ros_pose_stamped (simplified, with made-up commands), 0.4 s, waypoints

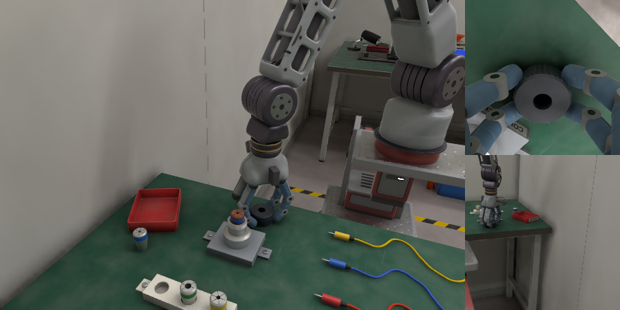R 673 -292 779, 0 1 -100, -66 75 0, 34, tips 20 -25 146, 18 25 146, -18 26 146, -18 -26 147. Base. Camera 1200 -150 1213, -82 -33 -48, -38 93 1
pose: {position: {x: 0.6730, y: -0.2924, z: 0.7789}, orientation: {x: -0.353, y: 0.936, z: 0.002, w: 0.001}}
gripper: {position: 0.0337}
thumb: {thumb_x: 0.0198, thumb_y: -0.0246, thumb_z: 0.1458}
index: {index_x: 0.0184, index_y: 0.0251, index_z: 0.1460}
middle: {middle_x: -0.0184, middle_y: 0.0263, middle_z: 0.1461}
ring: {ring_x: -0.0184, ring_y: -0.0260, ring_z: 0.1465}
base: {forward: 0.0000, left: 0.0000, turn_left: 0.000}

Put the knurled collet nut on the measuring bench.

pose: {position: {x: 0.6727, y: -0.2922, z: 0.7776}, orientation: {x: -0.358, y: 0.934, z: 0.002, w: 0.000}}
gripper: {position: 0.0484}
thumb: {thumb_x: 0.0187, thumb_y: -0.0316, thumb_z: 0.1459}
index: {index_x: 0.0184, index_y: 0.0320, index_z: 0.1458}
middle: {middle_x: -0.0184, middle_y: 0.0322, middle_z: 0.1461}
ring: {ring_x: -0.0184, ring_y: -0.0320, ring_z: 0.1462}
base: {forward: 0.0000, left: 0.0006, turn_left: 0.000}
